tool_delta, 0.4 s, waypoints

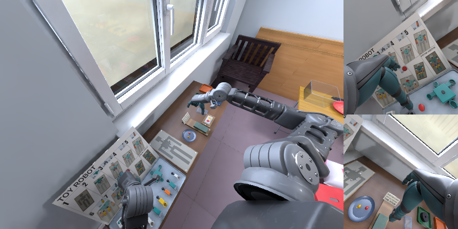R 154 582 473, 0 100 0, -83 0 56, 64, tips 15 -8 124, 15 100 125, 6 44 75, -10 40 66. L -178 633 71, 0 100 0, 82 0 -57, 96, tips 15 12 123, 21 -106 124, 4 -106 125, -13 -107 122. Base. Camera 812, 0 80 60, 100 0 0

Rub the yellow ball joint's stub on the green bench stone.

R514497537500500476471t500521500i500480500m500500500r500500500 L500500500
